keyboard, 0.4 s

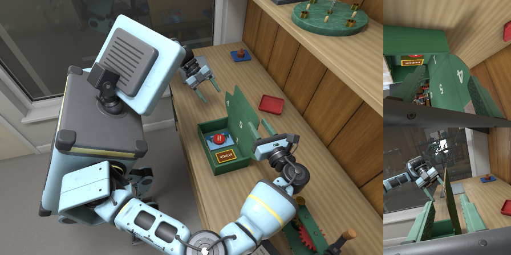R 201 559 467, -28 0 96, 96 1 28, 40. L 63 653 725, 58 67 -47, 81 -39 44, 67. Base. Camera 816, -3 77 64, 100 4 0

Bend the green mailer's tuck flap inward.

L> d31 r8 w30 k15 q25 l1
